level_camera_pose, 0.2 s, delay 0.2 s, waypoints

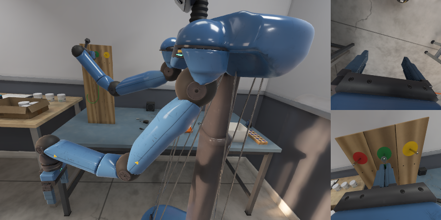R -539 51 1218, -5 15 99, 100 0 5, 6. L -415 570 495, 0 100 0, 12 0 -99, 94. Base. Camera 1412, 2 34 94, 100 -7 0
R365513554495515599600500505006 L396642374500600500512500401094 B500500500

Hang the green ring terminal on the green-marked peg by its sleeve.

R365514558494514599600501506000
